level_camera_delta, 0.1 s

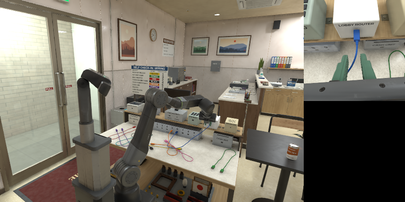R 425 457 1167, 29 77 57, 89 0 -46, 24. Base. Camera 656, 0 24 97, 100 -2 0

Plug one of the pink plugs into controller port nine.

R467517471496488502500 B500500500
